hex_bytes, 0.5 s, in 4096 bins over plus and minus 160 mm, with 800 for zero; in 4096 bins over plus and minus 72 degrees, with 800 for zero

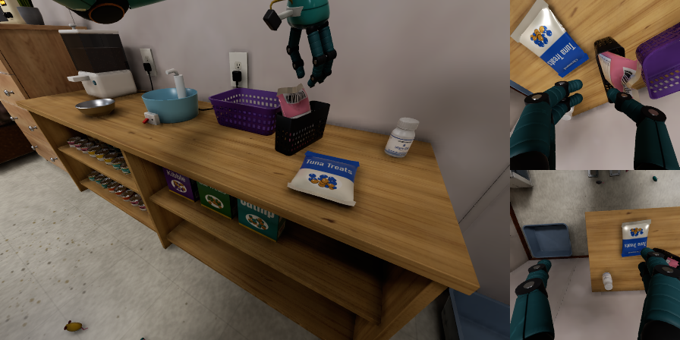R 308 -55 221, 0 100 0, -86 0 51, 126, tips 0 -75 146, 12 74 147, -12 74 147. L 115 66 464, 22 95 21, -43 -9 90, 36, tips 0 27 145, 12 -26 147, -12 -26 147. Camera 276, 0 56 83, 100 0 0

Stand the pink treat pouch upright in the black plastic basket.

800800800800800800000800800800800800800800800800AAF24C7E06FF7F09D3B5A800800800800800800800800800
